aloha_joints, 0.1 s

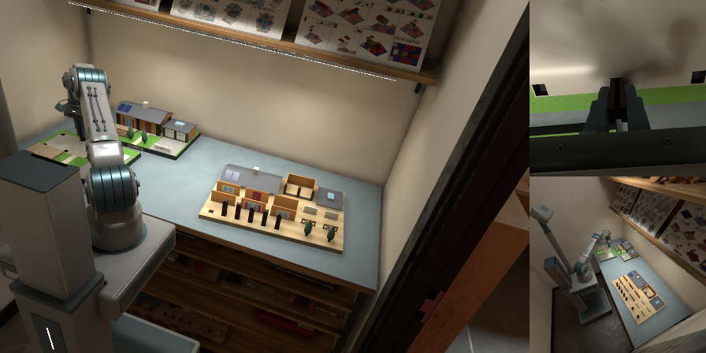R joints -44 63 8 53 -8 65 50, 527 503 57, 0 -1 -100, -2 100 -1, 16. Torso joints 546. Base. Camera -572 -521 854, 82 17 -55, 29 -94 15
[-0.762, 1.101, 0.144, 0.916, -0.143, 1.138, 0.869, 0.14, 0.546, 0.000, 0.000, 0.000]

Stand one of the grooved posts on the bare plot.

[-0.760, 1.099, 0.145, 0.922, -0.142, 1.135, 0.868, 0.00, 0.546, 0.000, 0.000, 0.000]
